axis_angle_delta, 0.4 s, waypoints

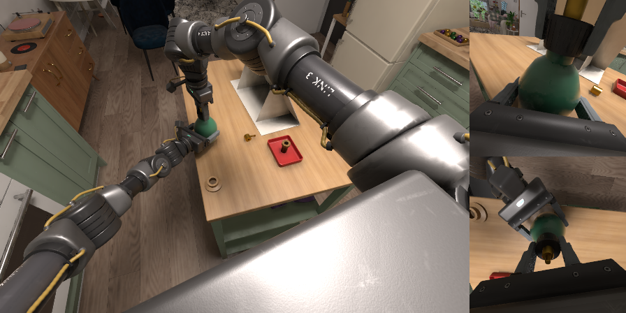R 679 -151 138, 0 0 -100, 99 16 0, 43. L 683 -159 46, 52 -82 -22, -84 -54 0, 92. Base. Head -24 55. Camera 116 -30 651, 53 -24 -82, -41 -91 0

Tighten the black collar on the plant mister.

right position: 0.0 0.0 0.0; rotation: 0.00 0.00 -1.00 50.1; gripper: 3.3
left position: 0.0 0.0 0.0; rotation: 0.51 -0.46 0.72 0.2; gripper: 8.2
